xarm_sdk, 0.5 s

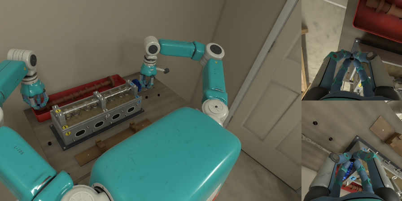R 430 -271 167, 0 -1 -100, 18 98 0, 9, tips 0 -10 123, 12 0 123, 0 13 124, -12 0 123. L 582 202 152, 1 0 -100, 87 -49 0, 10, tips 0 13 123, 12 0 123, 0 -11 123, -11 0 123. Base. Camera -132 300 732, 52 -57 -64, -66 -74 12
right.set_servo_cartesian([429.6, -270.9, 166.6, -179.7, 0.2, 169.7])
right.set_gripper_position(61)
right.move_thumb(0.0, -9.5, 123.4)
right.move_index(12.0, 0.0, 123.0)
right.move_middle(0.0, 13.0, 123.8)
right.move_ring(-11.9, 0.0, 123.1)
left.set_servo_cartesian([582.3, 201.5, 151.9, 179.7, -0.5, 60.4])
left.set_gripper_position(68)
left.move_thumb(0.0, 12.6, 122.9)
left.move_index(11.7, 0.0, 123.2)
left.move_middle(0.0, -10.9, 123.0)
left.move_ring(-11.4, 0.0, 122.9)
base.move(0.0, 0.0, 0.0)

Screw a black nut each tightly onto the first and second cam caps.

right.set_servo_cartesian([442.2, -194.2, 189.2, -179.7, -0.1, 214.3])
right.set_gripper_position(0)
right.move_thumb(0.0, -4.1, 120.5)
right.move_index(5.7, 0.0, 120.0)
right.move_middle(0.0, 4.4, 119.5)
right.move_ring(-5.6, 0.0, 120.1)
left.set_servo_cartesian([565.3, 184.6, 175.8, 179.7, 0.0, 103.5])
left.set_gripper_position(0)
left.move_thumb(0.0, 9.0, 121.1)
left.move_index(4.4, 0.0, 119.6)
left.move_middle(0.0, -4.8, 120.1)
left.move_ring(-3.9, 0.0, 119.4)
base.move(-0.1, 0.0, 0.0)
